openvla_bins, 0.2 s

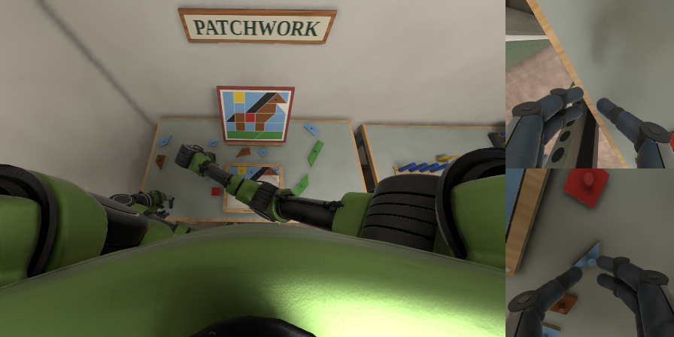R -229 13 860, -19 39 90, -84 41 -36, 16, tips 0 -17 145, 12 16 147, -12 15 146. L -389 188 771, 2 49 87, 54 -74 40, 15, tips 0 17 145, 12 -16 147, -12 -16 147. Base. Head -2 69. Camera 1674, 0 -36 -93

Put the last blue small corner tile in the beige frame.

122 127 133 125 137 125 32 128 128 128 128 128 128 128 128 128 125 131 127 133 119 126 31 128 128 128 128 128 128 128 128 128 128 128 128 128 128
